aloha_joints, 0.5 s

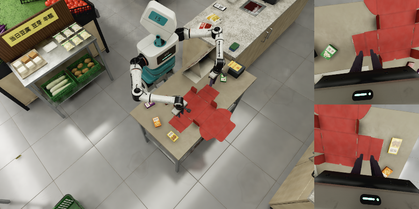R joints 98 38 -98 79 -78 85 -144, 542 -211 153, -1 10 -99, 8 -99 -10, 28. L joints 103 41 -104 90 104 -80 51, 509 198 153, 1 -10 -99, 8 -99 10, 28. Torso joints 359. Base. Camera 1043 -735 1664, -41 26 -88, 64 76 -8
[1.799, 0.723, -1.814, 1.576, 1.808, -1.398, 0.896, 0.22, 1.716, 0.667, -1.713, 1.386, -1.367, 1.480, -2.513, 0.22, 0.359, 0.000, 0.000, 0.000]

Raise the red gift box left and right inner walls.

[1.669, 0.736, -1.926, 1.571, 1.684, -1.236, 0.886, 0.52, 1.565, 0.693, -1.778, 1.339, -1.477, 1.331, -2.596, 0.54, 0.358, 0.000, 0.000, 0.000]
